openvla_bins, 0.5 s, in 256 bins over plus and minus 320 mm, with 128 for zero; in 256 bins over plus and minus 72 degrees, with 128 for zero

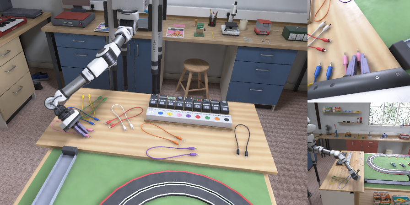R -359 161 1259, 66 72 23, -33 55 -77, 12. Base. Camera 890, 2 -81 -58

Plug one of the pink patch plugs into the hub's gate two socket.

127 115 120 128 135 133 0 128 128 128
